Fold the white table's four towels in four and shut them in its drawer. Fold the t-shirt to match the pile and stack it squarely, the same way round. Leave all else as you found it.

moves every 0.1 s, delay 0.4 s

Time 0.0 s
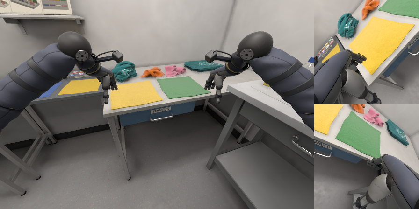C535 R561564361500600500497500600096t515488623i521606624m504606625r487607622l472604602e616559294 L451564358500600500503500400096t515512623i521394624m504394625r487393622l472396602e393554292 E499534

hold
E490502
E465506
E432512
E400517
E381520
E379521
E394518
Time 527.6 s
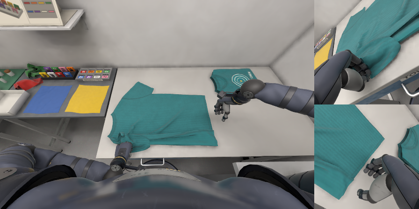C559 R586640318504588453492547588044t515517625i521576625m504576625r488577622l472579609e638557263 L464677277499600507502507400000t513452620i521445624m503444624r488448621l473446610e389605258 E500558

Lt507476484
Lt508475484m502513495r500501500
L499497501499500500500i499517491
L499490502497500500500
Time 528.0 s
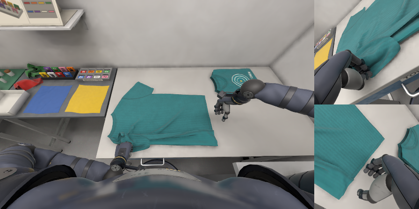C559 R586640318504588453492547588044t515517625i521576625m504576625r488577622l472579609e638557263 L464677277499600507502507400000t513447618i521450623m503444625r488449622l473447610e389605259 E500558

L500482505496500500500t508474483l500501500
L500476509494500500500e494487510
L500473512493500499500e493484513
L500473515493500500500e494485513
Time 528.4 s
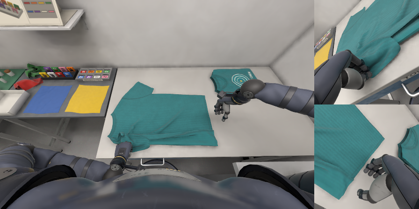C559 R586640318504588453492547588044t515517625i521576625m504576625r488577622l472579609e637557263 L464676277499600506502506400000t512447619i521451623m502445625r488450622l473448610e389605259 E500558

L500474517494500500500e495486514
L500475519494500500500
L500478519494500500500
L500484515495500500500
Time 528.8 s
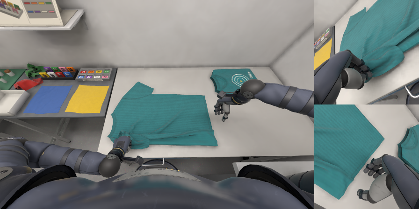C559 R586640318504588453492547588044t515517625i521576625m504576625r488577622l472579609e638557263 L464665281500600497503497400000t512447619i521451623m502444625r488450622l473449610e386600262 E500558

L500490510
L500496505499500500500
hold
hold
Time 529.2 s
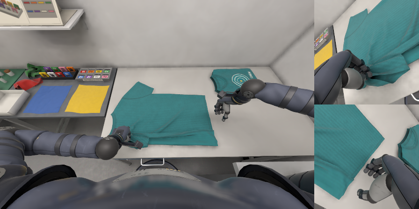C559 R586640318504588453492547588044t515517625i521576625m504576625r488577622l472579609e638557263 L464655289500599488503488401000t512447619i521451623m502445625r488450622l473449610e384593268 E500558

hold
hold
hold
hold
hold
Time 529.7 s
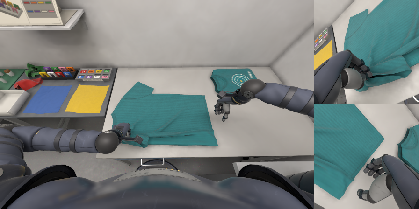C559 R586640318504588453492547588044t515517625i521576625m504576625r488577622l472579609e638557263 L464653291500599486503486401000t512447619i521451623m502445625r488450622l473449610e384592270 E500558

hold
L500491503
L500482506499500500500
L500476511497500500500
L500474515497500500500e499484513
L500476517497501500500
L499482518497500500500
L499490520496500500500
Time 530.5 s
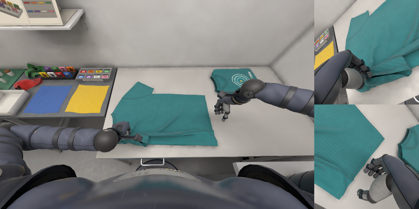C559 R586640318504588453492547588044t515517625i521576625m504576625r488577622l472579609e638557263 L464649292500599486503486401000t512447619i521451623m502445625r488450622l473449610e384590271 E500558

L500496522496500500500
L500501525495500500500
L500505527494500500500
L500507529494500500500
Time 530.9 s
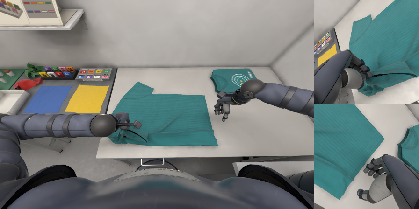C559 R586640318504588453492547588044t515517625i521576625m504576625r488577622l472579609e637557263 L464640299500598481502481402000t512447619i521451623m502445625r488450622l473449610e383584276 E500558

L499509529494500500500e507497511
L499511527495500500500e508498511
L500512524495500500500
L500515521495500500500
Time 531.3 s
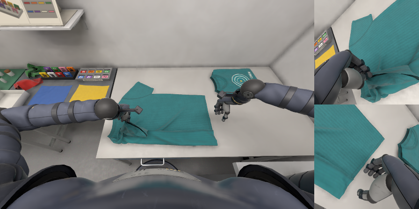C559 R586640318504588453492547588044t515517625i521576625m504576625r488577622l472579609e638557263 L464640309500596473502473404000t512447619i521451623m502445625r488450622l473449610e385582280 E500558

L499518520496500500500
L499522519496500500500
L500524518496500500500
L500524516495500500500
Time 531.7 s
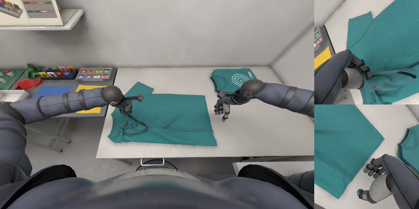C559 R586640318504588453492547588044t515517625i521576625m504576625r488577622l472579609e638557263 L463645321500594465502465406000t512447619i521451623m502445625r488450622l473449610e388582284 E500558

L500524515496500500500
L500524514496500500500
L499523512497500500500
L500519509498500500500
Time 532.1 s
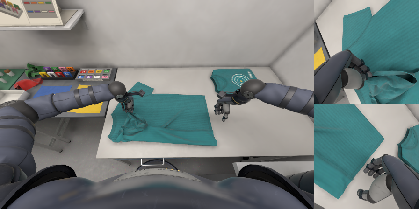C559 R586640318504588453492547588044t515517625i521576625m504576625r488577622l472579609e638557263 L463655330501590457502457410000t512447619i521451623m502445625r488450622l473449610e395586289 E500558

L500513506498500500500e507502504
L500506503
hold
hold
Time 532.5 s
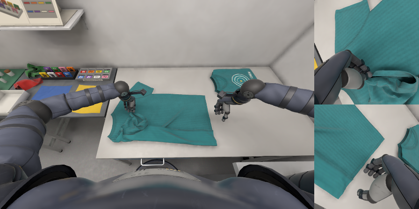C559 R586640318504588453492547588044t515517625i521576625m504576625r488577622l472579609e638557263 L463664335501588452502452412000t512447619i521451623m502445625r488450622l473449610e399589291 E500558

hold
hold
hold
hold
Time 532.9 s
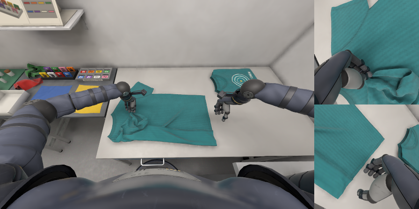C559 R586640318504588453492547588044t515517625i521576625m504576625r488577622l472579609e637557263 L463668337501587450502450413000t512447619i521451623m502445625r488450622l473449610e401590292 E500558

hold
L500500501
L500501502 B498500500
L500500504 B496500500
L500499505 B495500500
L500499507 B493500500
L499500509 B491500500
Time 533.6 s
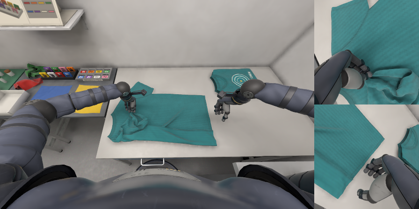C559 R586640318504588453492547588044t515517625i521576625m504576625r488577622l472579609e638557263 L463668337501587450502450413000t512447619i521451623m502445625r488450622l473449610e401590292 E500558

L499500511 B489500500
L500499512 B488500500
L501499513 B487500500
L500500515 B486500500
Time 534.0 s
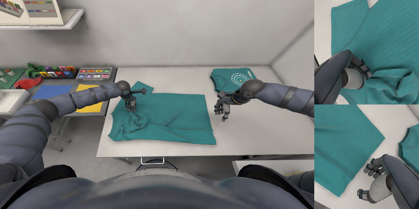C559 R586640318504588453492547588044t515517625i521576625m504576625r488577622l472579609e638557263 L463668339501587450502450413000t512447619i521451623m502445625r488450622l473449610e403590293 E500558

L500500516 B485500500
L500500516 B484500500
L500500516 B484500500
L500499515 B484500500
